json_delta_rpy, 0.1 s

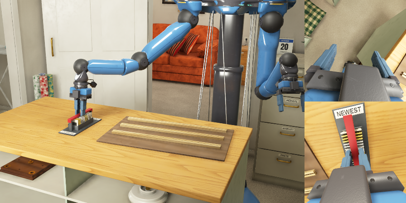R 582 -622 72, 13 -1 -99, -10 -100 0, 21. L 411 344 147, 45 17 -88, 36 -93 0, 94. Base. Camera 1998 205 629, -91 -29 -30, -31 95 1

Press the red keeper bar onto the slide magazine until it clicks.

{"right": {"position": {"x": -0.9, "y": -0.1, "z": 4.9}, "rotation": {"roll": -0.1, "pitch": -0.2, "yaw": 0.0}, "grip": 0.65}}
